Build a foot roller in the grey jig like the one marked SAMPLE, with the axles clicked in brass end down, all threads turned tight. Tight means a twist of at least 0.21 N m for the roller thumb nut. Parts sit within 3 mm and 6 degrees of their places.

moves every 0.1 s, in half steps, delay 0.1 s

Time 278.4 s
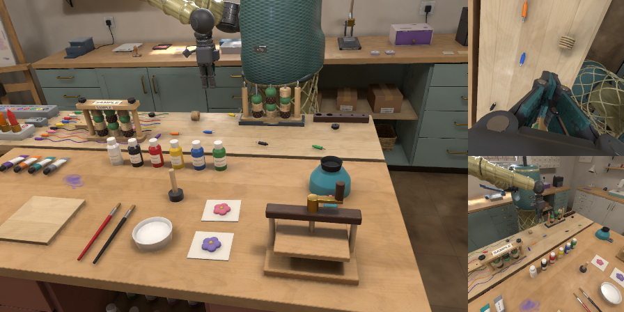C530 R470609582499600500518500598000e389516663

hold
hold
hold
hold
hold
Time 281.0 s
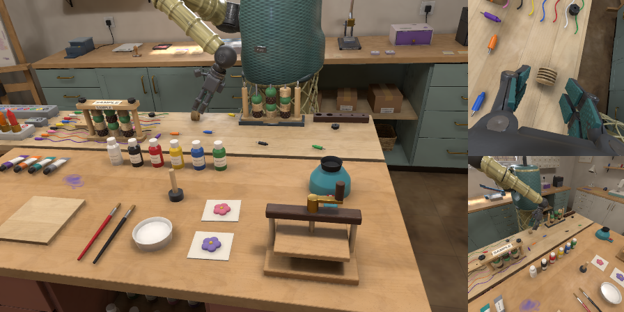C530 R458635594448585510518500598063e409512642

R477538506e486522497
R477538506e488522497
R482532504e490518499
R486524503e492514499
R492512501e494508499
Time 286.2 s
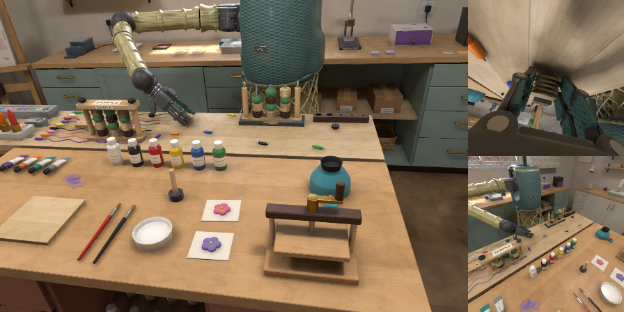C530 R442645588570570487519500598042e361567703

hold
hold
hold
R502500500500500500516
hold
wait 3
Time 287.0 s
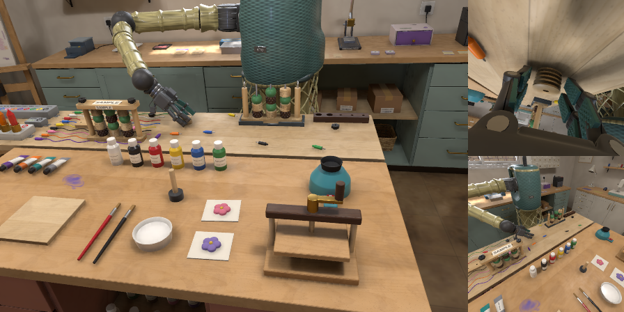C530 R442645588570570487519500598058e361567702

hold
R494490501
R487480505
R487472505500500502500
R490472501502500504500
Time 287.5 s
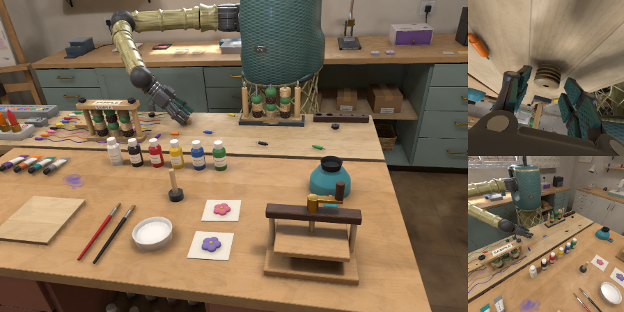C530 R441643589570570487519500598058e361566704

R496480500503500512500
R502492500504500520500
R504496498505500529500
R504496498507500533500
R508496497507500535500e516448457
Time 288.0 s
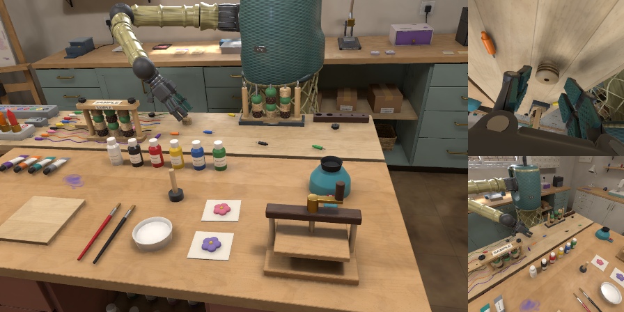C530 R440639589556582489519500598058e362558702

R508498497507500537500e519450454
R508498499509498537500e521444452
R510498499507500535500e527440446
R512498499507500535500e532440443
R512498497507500535500e536442437
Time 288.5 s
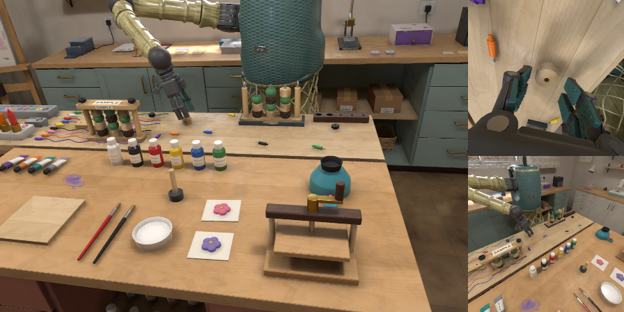C530 R442639589527596495519500598058e367544690

R510498497507500533500e538446437
R508498497507500531500e538450441
R506498499506500523500e528466456
R506498501503500514500
R502500500
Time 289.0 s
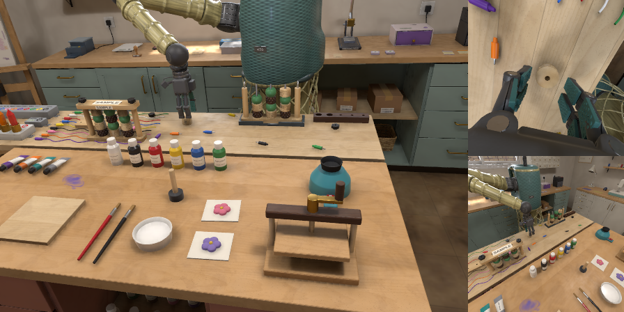C530 R444639588502600500519500598058e376531675

hold
hold
hold
R494502501
R488510503
R490524503
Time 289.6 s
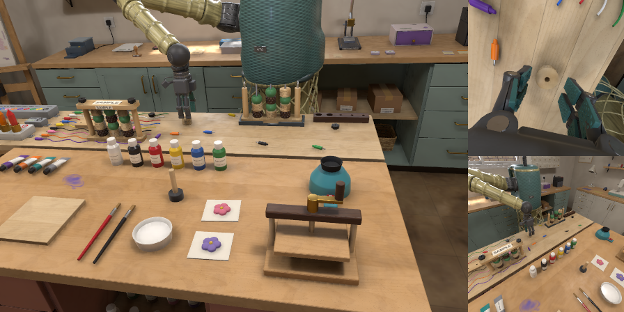C530 R443639588500600500519500598058e377529674

R494538501
R498534500
R500524500e499516492
R502510500
hold
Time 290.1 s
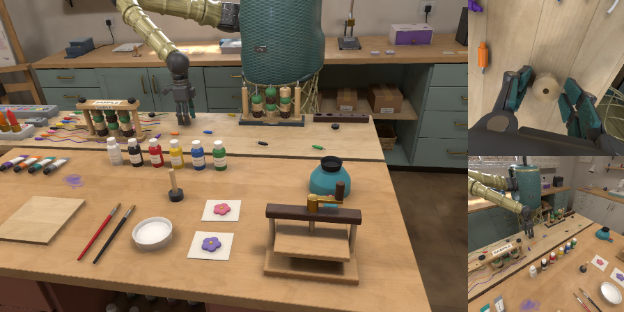C530 R442646589500600500519500598058e377533673

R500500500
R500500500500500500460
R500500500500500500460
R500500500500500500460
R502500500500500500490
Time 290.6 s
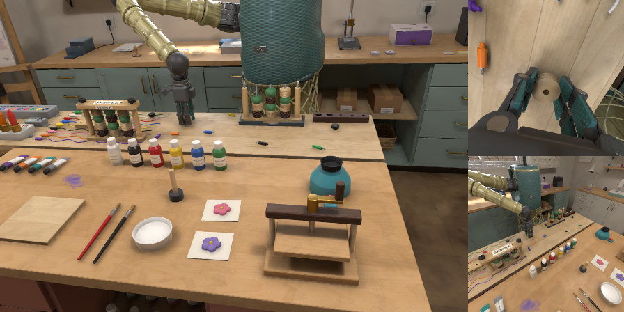C530 R442647589500600500519500598039e376533673

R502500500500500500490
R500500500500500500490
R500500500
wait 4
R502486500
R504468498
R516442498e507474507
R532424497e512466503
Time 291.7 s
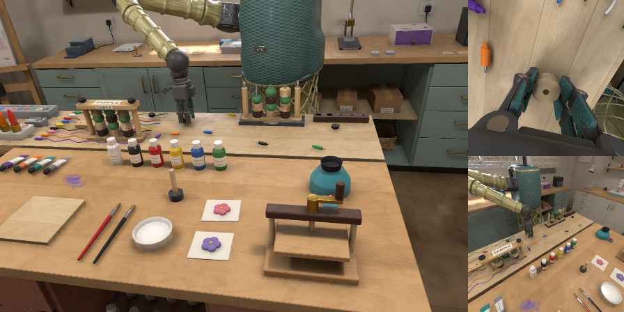C530 R442644588500600500519500598039e377531674

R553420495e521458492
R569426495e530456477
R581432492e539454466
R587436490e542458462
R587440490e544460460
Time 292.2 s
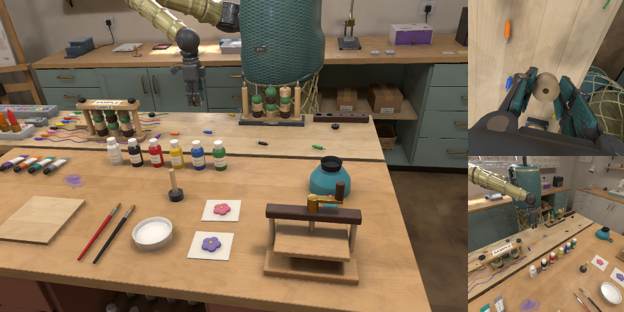C530 R454626587500600500519500598039e383520670

R587440490e544460462
R589440492e546462460
R591444493e550462459
R593450491e557464455
R595458489500498500500e561468454
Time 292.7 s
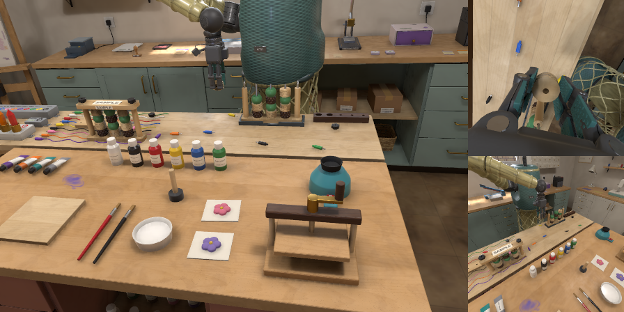C530 R478609585500600500519500598039e396509659

R599466489e563472450
R599476489e565476448
R589484490e561482452
R575494493e552488461
R553498495e537494471
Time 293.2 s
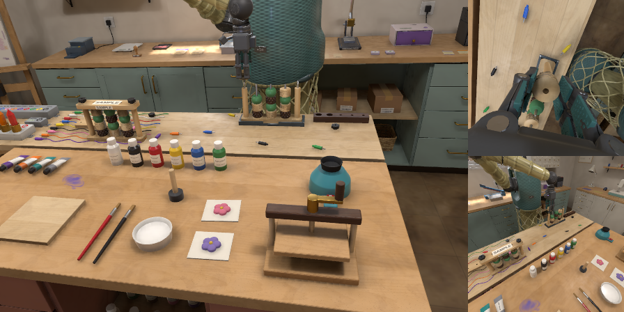C530 R507600582499600500518500598039e414501646

R532500497
R518498498
R510500499
hold
hold
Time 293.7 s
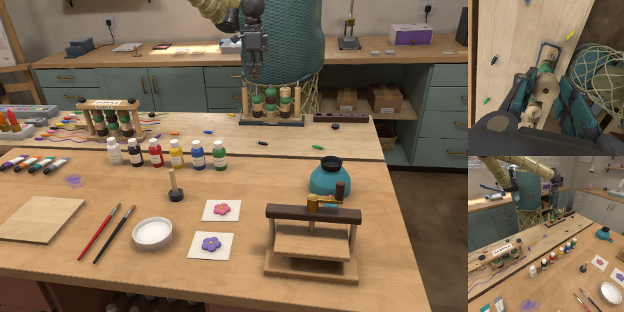C530 R515599582500600500518500598039e420500641

hold
hold
R502508500
R502518500
R502526500
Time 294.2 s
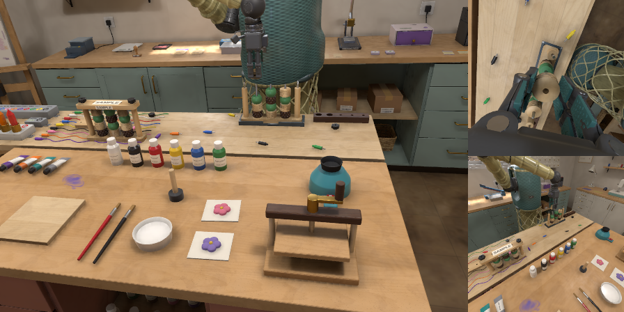C530 R516600582500600500518500598039e420500641

R500528500
R500526500e499514490
R500518500e497512492
R502510500
hold
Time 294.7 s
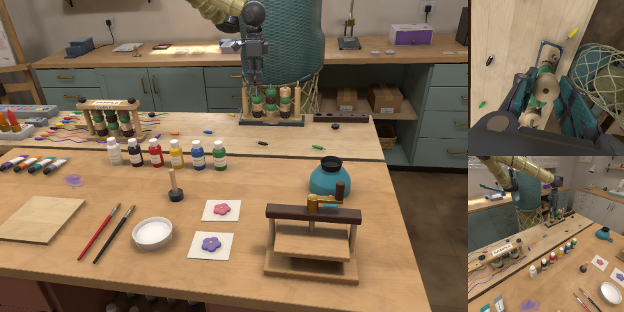C530 R516607582500600500518500598039e420503639

R502500502
hold
R500500500
R500508500
R500518500
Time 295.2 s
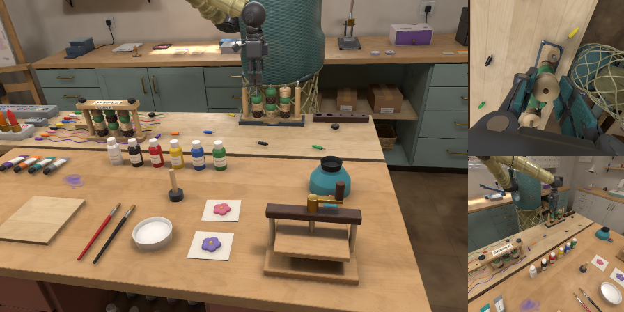C530 R516607582500600500518500598039e421503638

R500534500
R500544500e502520482
R500540500e502520484
R500526500e501512490
hold
